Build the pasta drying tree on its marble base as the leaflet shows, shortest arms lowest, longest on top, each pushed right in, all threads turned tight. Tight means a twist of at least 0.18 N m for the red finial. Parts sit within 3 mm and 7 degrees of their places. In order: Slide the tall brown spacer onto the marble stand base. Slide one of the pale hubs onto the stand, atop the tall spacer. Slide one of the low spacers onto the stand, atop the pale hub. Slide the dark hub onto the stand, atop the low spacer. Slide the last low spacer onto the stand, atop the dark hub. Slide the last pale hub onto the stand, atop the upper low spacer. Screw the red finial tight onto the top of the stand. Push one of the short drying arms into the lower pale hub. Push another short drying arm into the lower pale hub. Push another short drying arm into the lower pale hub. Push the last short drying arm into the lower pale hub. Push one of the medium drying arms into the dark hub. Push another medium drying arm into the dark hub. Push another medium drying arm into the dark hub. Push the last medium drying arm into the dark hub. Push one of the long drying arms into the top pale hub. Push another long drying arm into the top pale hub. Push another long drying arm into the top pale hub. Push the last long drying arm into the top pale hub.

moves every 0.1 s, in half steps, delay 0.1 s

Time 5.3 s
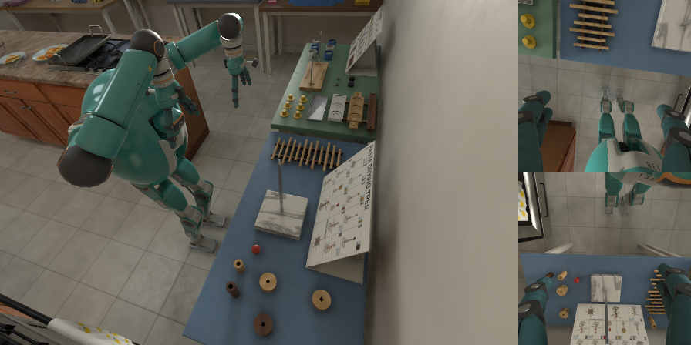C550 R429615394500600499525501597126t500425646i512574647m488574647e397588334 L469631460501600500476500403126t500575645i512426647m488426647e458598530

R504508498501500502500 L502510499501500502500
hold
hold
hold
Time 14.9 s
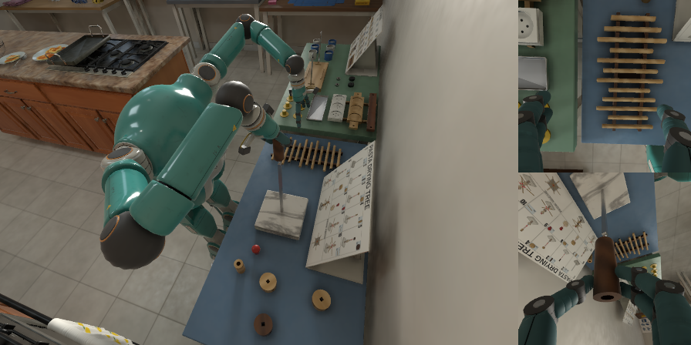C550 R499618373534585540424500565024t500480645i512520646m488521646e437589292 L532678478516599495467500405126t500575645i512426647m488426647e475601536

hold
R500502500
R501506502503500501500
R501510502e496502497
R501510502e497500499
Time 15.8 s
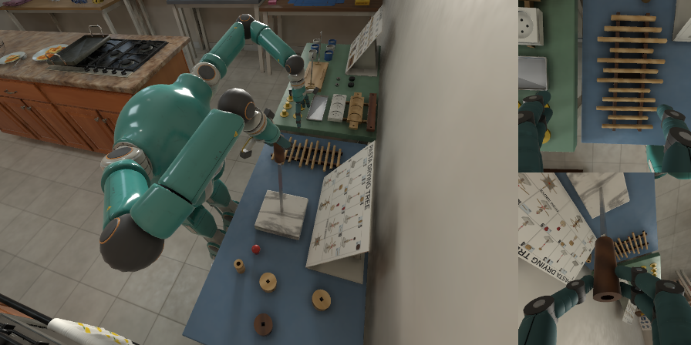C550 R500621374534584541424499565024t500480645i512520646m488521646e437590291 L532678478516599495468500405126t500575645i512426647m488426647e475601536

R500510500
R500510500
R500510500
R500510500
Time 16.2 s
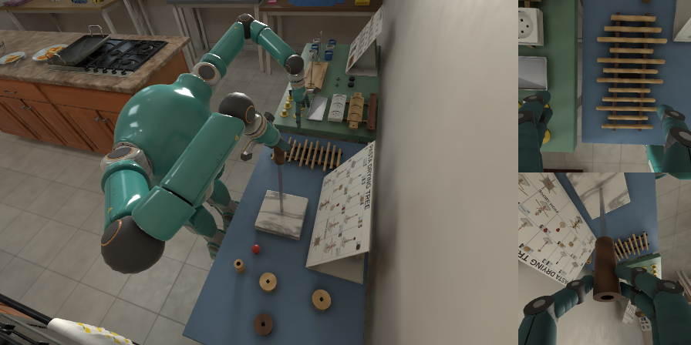C550 R500623374534584541424499565024t500480645i512520646m488521646e437591291 L532678478516599495467500405126t500575645i512426647m488426647e475601536

R500510500
R500510500
R500510500
R500512500
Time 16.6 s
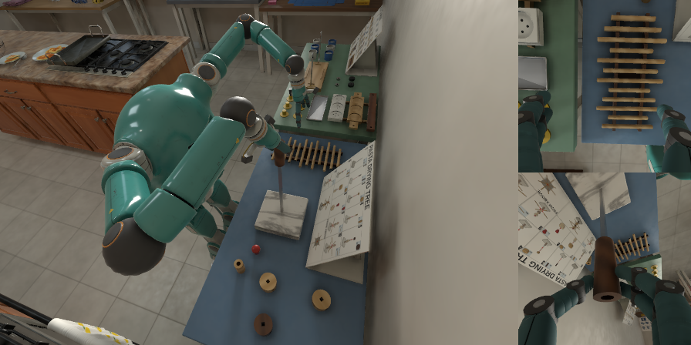C550 R500626374534584541424499565024t500480645i512520646m488521646e437592290 L532678478516599495467500405126t500575645i512426647m488426647e475601536

R500510500
hold
hold
hold
R500520500
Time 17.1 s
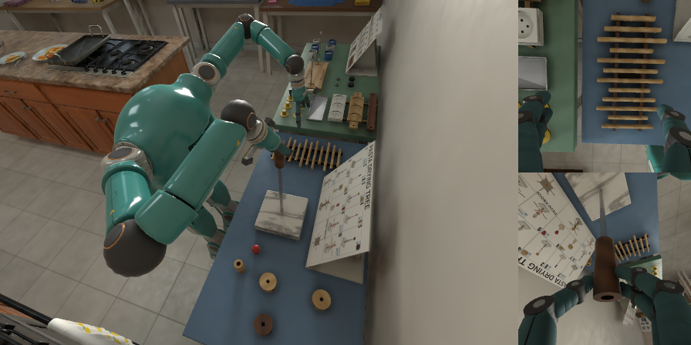C550 R500627374534584541424499565024t500480645i512520646m488521646e437593290 L532678478516599495467500405126t500575645i512426647m488426647e475601536

R500544500
R500570500
R501584497e499532489
R499594498e500536491
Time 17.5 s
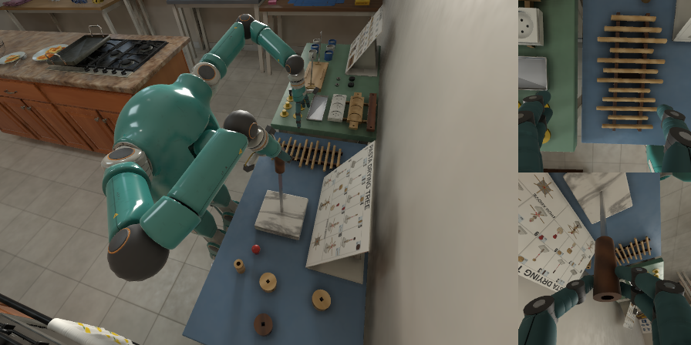C550 R500636374534584541424499565024t500480645i512520646m488521646e437597289 L532678478516599495467500405126t500575645i512426647m488426647e475601536

R500594500e502540492
R500594500
R500596500
R502596499
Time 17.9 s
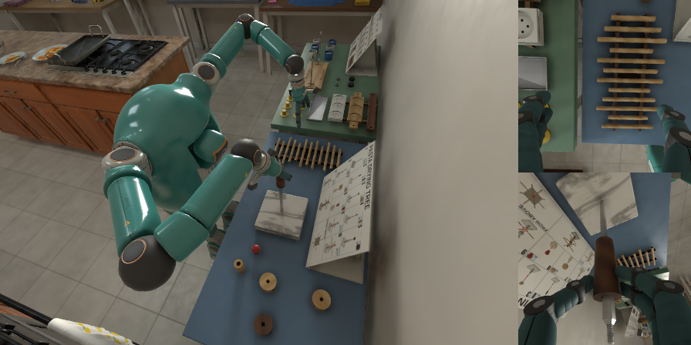C550 R499656374534584542424499565024t500480645i512520646m488521646e438605287 L532678478516599495467500405126t500575645i512426647m488426647e475601536

R501596497
R499594498
R501594497
R501594497e506550503
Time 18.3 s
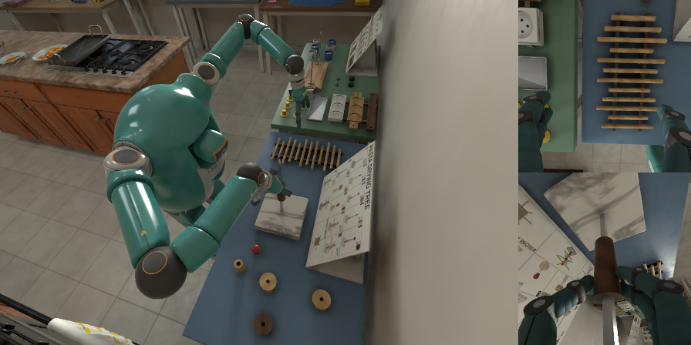C550 R499677374534584542424499565024t500480645i512520646m488521646e439617287 L532678478516599495468500405126t500575645i512426647m488426647e475601536

R499590498500502500500
R499570498
R502546499
R502530499
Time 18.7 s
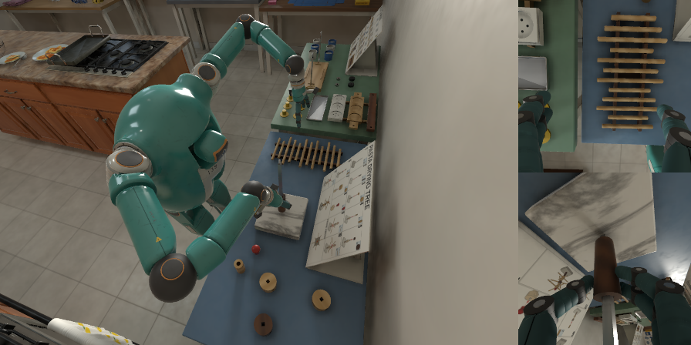C550 R499695374534584542424498565024t500480645i512520646m488521646e440628288 L532678478516599495468500405126t500575645i512426647m488426647e475601536

R501520497
R501510497
hold
hold
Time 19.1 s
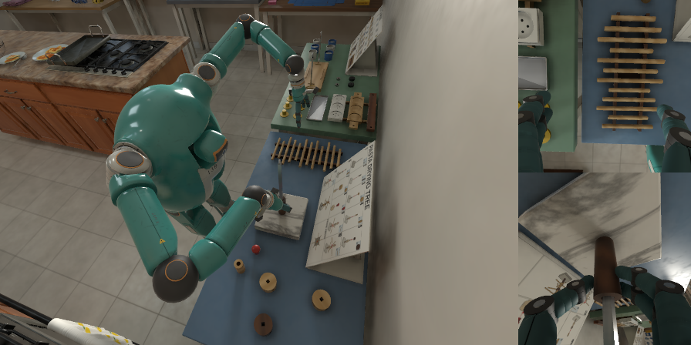C550 R499699374534584542424499565024t500480645i512520646m488521646e440631288 L532678478516599495467500405126t500575645i512426647m488426647e475601536

Rt500505498i500496499m500495498
R501502497t500500501i500499500m500499500
R501500497t500498500i500501500m500501500
R498498496t500497500i500503500m500502500
R487492484t500496500i500504500m500503500
R475484466t500492500i500508500m500508500
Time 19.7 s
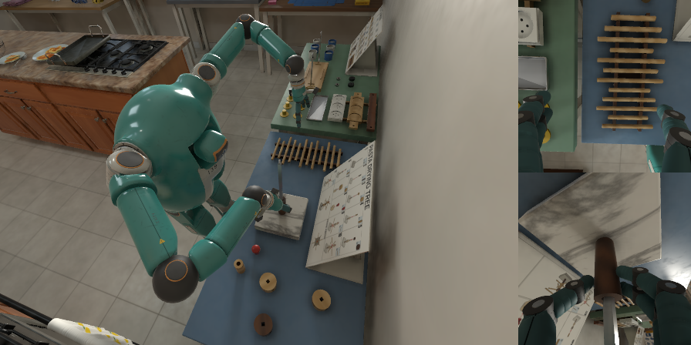C550 R499699373534584542424498565028t500478645i512522646m488523647e440631288 L532678478516599495468500405126t500575645i512426647m488426647e475601536

R460484438496502502500t500484500i500516500m500517499
R451492413496502505500t500481500i500518500m500519499
R456508397496504505500t500485500m500513500
R466520387495504503500
